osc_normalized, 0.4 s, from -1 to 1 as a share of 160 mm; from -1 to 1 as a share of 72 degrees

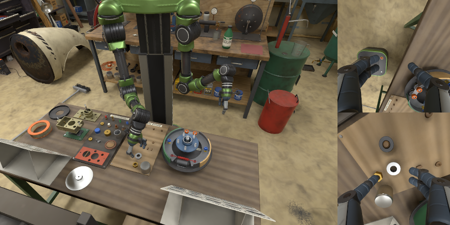R 580 -57 67, 0 0 -100, -83 56 0, 66, tips 0 -42 146, 12 41 147, -12 40 146. L 306 454 168, 1 -1 -100, 100 0 1, 61, tips 0 40 145, 12 -39 147, -12 -39 147. Base. Camera 1254 166 998, -73 -4 -68, -4 100 -1

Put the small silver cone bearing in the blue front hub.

[0.005, 0.002, -0.008, 0.000, 0.000, 0.000, -0.04, 0.000, 0.000, 0.000, 0.000, 0.000, 0.000, 0.000, 0.000, 0.000, 0.000, 0.000, 0.000, 0.000, 0.000, 0.000, 0.02, 0.000, 0.000, 0.000, 0.000, 0.000, 0.000, 0.000, 0.000, 0.000, 0.000, 0.000, 0.000]
